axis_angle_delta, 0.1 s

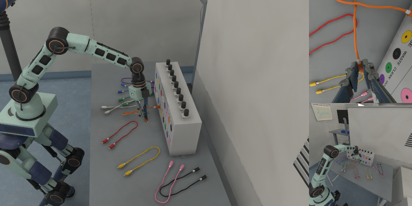R 628 32 978, 19 -16 -97, 66 76 1, 13. Base. Camera 779 -1038 1972, -7 76 -64, 99 14 5

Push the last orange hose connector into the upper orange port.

position: 1.3 -1.7 2.1; rotation: 0.03 0.04 1.00 18.3; gripper: 0.7
base: 0.0 0.0 0.0
